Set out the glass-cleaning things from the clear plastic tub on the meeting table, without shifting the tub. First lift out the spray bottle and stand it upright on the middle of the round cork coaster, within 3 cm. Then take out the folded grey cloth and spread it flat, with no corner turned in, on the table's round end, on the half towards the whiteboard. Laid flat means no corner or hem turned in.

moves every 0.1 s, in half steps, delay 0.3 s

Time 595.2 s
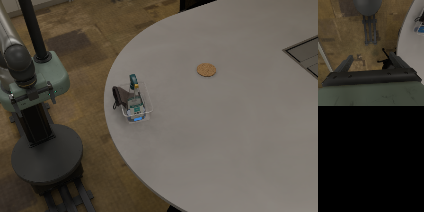C549 R391749460500600500587500550110e344672535

hold
R507502508497500499500
R520502518495502498496
R535504536490502495500
R551508549484504493497
R562508560479504491500
R568508564479504491497
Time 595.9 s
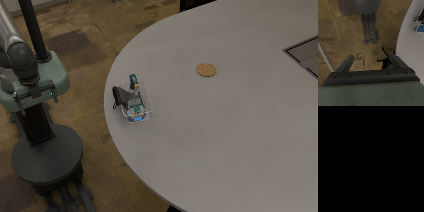C549 R394749463501600497587500549106e344671537

R570508565479506491500
R571508567479506489497
R569508568477504490500
R569508568477504490497
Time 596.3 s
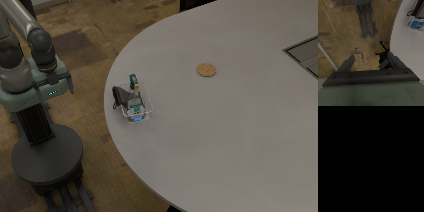C549 R408751476507598482589502546100e341670547

R570508565479506489500
R572508564479506491497
R572510564479504491500
R572510564479504489496
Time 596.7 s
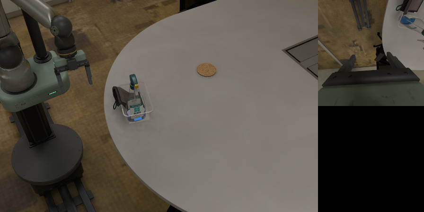C549 R423753491514593465591503542094e340670553

R571510563479506489500
R575510561479506489495
R578512558479506489500
R579516555479506489495
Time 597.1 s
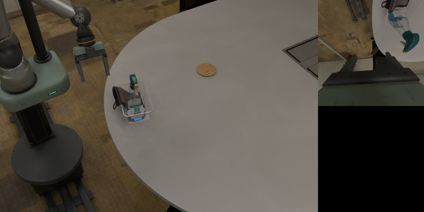C549 R439755505518584449592503538087e344670550

R579518549479504489500
R575516544479504491500
R559514535484504491500
R542510525489502494500
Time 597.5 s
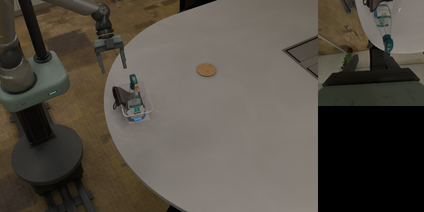C549 R456758518522573436594501534077e361674540

R522504513
R508502505497500499497
R500500500498500501497
hold
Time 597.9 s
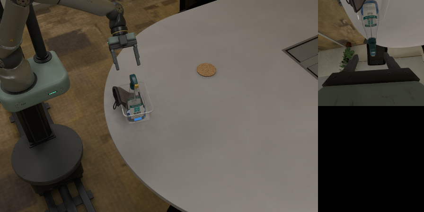C549 R468761525524565428595500531077e378681537

R499500498500500500500
hold
hold
R505508490500500500497
R510518477500500500489
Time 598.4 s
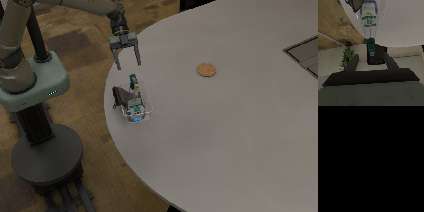C549 R468761525524564427595500531074e380682538

R513528463
R516532457500500500492
R516534457e520516473
R515534460500500500495
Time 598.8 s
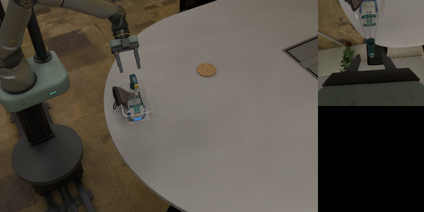C549 R469764522524564427595500531063e381682537

R510528466
R507520478
R502510489
hold
